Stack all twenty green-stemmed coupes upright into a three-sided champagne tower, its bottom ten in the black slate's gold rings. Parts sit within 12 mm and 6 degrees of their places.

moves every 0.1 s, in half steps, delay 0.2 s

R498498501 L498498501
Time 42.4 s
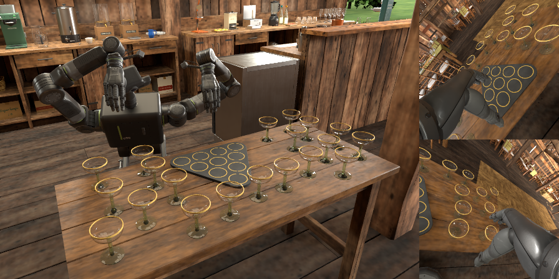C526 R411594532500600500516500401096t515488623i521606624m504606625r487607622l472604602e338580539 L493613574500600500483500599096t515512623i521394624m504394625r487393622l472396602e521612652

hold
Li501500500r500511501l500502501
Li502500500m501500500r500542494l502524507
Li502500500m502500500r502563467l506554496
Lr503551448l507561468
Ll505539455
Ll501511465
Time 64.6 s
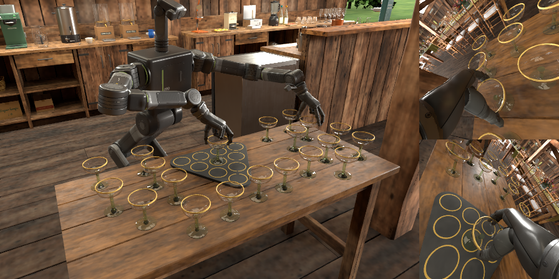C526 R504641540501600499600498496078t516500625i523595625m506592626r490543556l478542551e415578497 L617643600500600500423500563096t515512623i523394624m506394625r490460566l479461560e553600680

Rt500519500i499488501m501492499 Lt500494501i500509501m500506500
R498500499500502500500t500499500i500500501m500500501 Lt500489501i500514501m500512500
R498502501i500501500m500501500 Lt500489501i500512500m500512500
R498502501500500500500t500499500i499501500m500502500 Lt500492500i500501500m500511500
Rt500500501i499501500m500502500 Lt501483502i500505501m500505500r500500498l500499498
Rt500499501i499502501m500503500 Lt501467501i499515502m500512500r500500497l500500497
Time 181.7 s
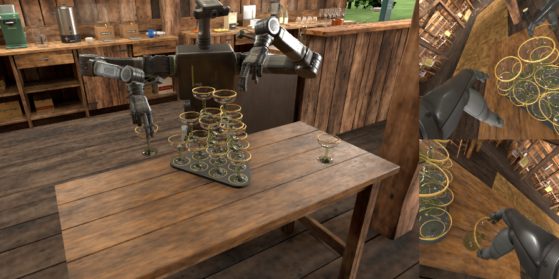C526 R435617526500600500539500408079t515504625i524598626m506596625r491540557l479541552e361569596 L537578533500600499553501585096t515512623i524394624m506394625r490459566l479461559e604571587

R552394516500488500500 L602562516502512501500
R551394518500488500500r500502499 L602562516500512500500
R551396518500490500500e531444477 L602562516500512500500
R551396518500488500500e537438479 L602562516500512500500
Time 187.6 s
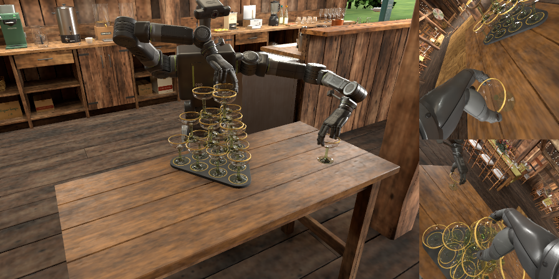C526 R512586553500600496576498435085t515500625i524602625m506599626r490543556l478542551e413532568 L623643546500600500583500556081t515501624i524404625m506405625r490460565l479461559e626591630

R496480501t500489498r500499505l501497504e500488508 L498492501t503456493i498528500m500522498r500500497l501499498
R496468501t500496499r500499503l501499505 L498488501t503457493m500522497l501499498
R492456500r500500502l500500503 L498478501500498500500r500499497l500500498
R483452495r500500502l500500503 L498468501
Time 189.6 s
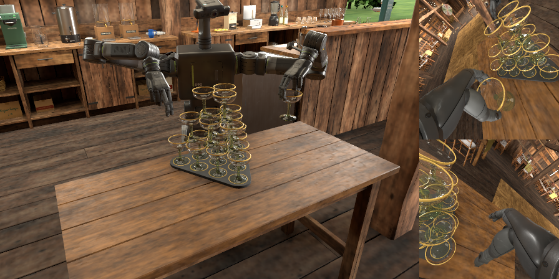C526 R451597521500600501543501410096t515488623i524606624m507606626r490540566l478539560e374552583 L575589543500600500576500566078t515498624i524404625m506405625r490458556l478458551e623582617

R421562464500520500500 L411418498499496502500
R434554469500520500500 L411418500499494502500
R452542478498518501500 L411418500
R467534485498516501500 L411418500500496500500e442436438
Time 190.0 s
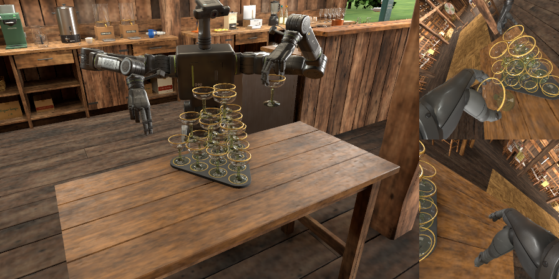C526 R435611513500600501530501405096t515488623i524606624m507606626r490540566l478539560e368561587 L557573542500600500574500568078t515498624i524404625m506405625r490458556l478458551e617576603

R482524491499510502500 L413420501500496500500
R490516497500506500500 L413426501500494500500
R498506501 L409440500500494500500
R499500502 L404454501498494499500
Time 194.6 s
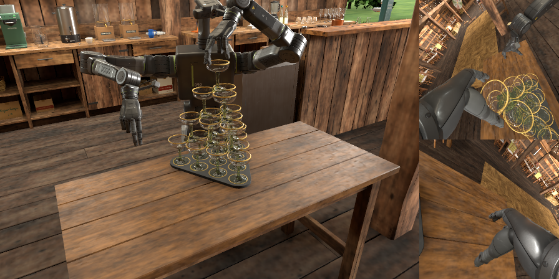C526 R429619509500600500520500402096t515488623i524606624m507606626r490540566l478539560e367565588 L505553542501600499565500576096t516513623i524394624m506394625r490460564l478461557e583551576

L582482556500490500500l500500502
L593492563500488500500e574506549
L598496566502488501500e579510559
Re502494499 L599498569502488501500e584504577
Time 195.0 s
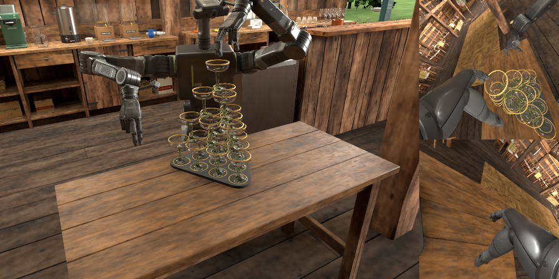C526 R429618509500600500520500402096t515488623i524606624m507606626r490540566l478539560e367565588 L517548550501600499562500579096t515512623i524394624m506394625r490460566l478461559e589549581

L597500568502488501500e578508580
L596498566502486501500e570514577
L585500559502486501500e557522565
L573500551502488501500
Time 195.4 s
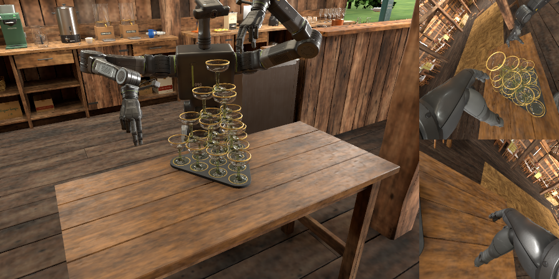C526 R429618510500600500520500402096t515488623i524606624m507606626r490540566l478539560e367564588 L536548564501600499555501584096t515512623i524394624m506394625r490460566l479461559e606550596

L552506537501490498500
L536508527501490498500
L520510516
L512508510500496500500
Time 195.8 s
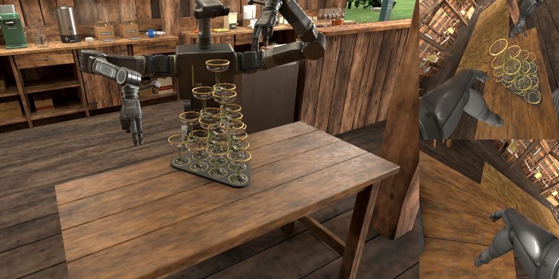C526 R429618510500600500520500402096t515488623i524606624m507606626r490540566l478539560e367564588 L550549573500600499547500588096t515512623i524394624m506394625r490460566l479461559e615555608

hold
hold
hold
hold
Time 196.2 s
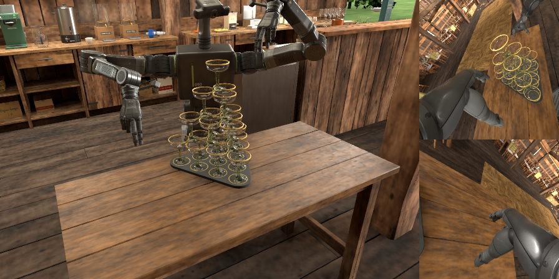C526 R429618510500600500520500402096t515488623i524606624m507606626r490540566l478539560e367564588 L552550574500600499545500589096t515512623i524394624m506394625r490460566l479461559e617556611

hold
L498498501
hold
hold
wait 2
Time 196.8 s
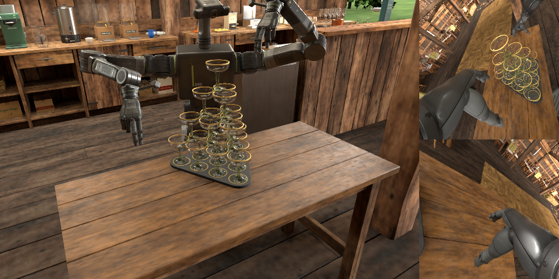C526 R429618510500600500520500402096t515488623i524606624m507606626r490540566l478539560e367564588 L552550574501600499545500589096t515512623i524394624m506394625r490460566l479461559e617556611

hold
hold
hold
hold
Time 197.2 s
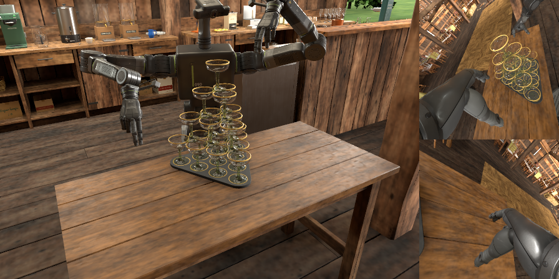C526 R429618510500600500520500402096t515488623i524606624m507606626r490540566l478539560e367564588 L552550574501600499545500589096t515512623i524394624m506394625r490460566l479461559e617556611

hold
hold
hold
hold
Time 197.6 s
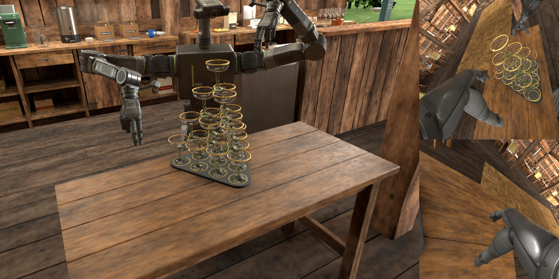C526 R429618510500600500520500402096t515488623i524606624m507606626r490540566l478539560e367564588 L552550574501600499545500589096t515512623i524394624m506394625r490460566l479461559e617556611

done
